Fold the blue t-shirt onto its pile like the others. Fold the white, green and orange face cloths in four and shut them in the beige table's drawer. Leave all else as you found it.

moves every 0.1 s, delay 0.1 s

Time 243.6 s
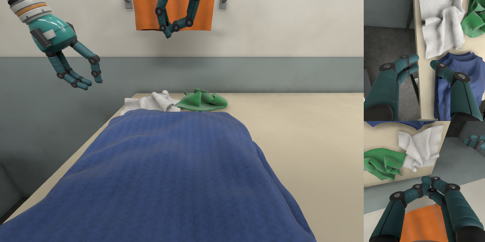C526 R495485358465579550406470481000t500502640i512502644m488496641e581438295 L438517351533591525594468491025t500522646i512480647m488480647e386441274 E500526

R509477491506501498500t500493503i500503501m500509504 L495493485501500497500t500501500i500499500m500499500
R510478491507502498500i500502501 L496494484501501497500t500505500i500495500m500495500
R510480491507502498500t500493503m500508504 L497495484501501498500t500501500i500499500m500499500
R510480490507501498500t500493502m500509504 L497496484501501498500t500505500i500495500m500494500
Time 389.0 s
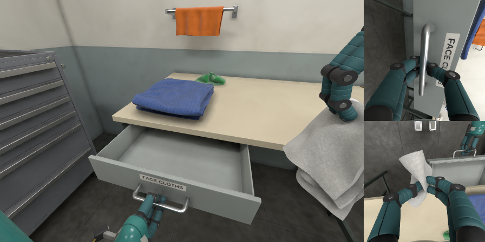C532 R559519292491600503405490530004t500489643i512510644m488511645e613442238 L485592304528531591509405530000t500502643i512499644m488499644e416526275 E517532

L497502493
L498501496
hold
hold
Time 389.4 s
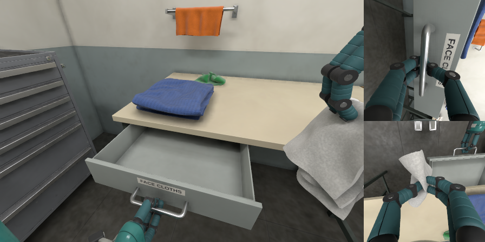C532 R559519292491600503405490530004t500489643i512510644m488511645e613442238 L485592302528531591509405530000t500502643i512499644m488499644e416527275 E517532

R495500503 L499501498
R490501507
R484502512 L498501497
R481503514 L498501497
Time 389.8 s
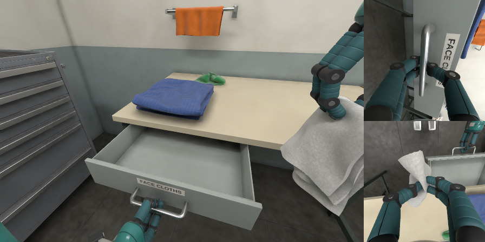C532 R556519295491600503405490530004t500489643i512510644m488511645e612443240 L484592301528531591509405530000t500502643i512499644m488499644e416527274 E517532

R479503515 L498501496
R479503515
R478504515 L498501496
R478504515e480502517
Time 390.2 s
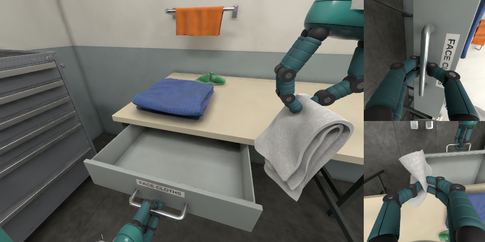C532 R547521301491600503405490530004t500489643i512510644m488511645e605445248 L484592301528531591509405530000t500502643i512499644m488499644e416527274 E517532

R479504515e479502516 L498502496
R479504515e480504515
R478506514e480506515 L498501496
R478506514e479506515 L498501496
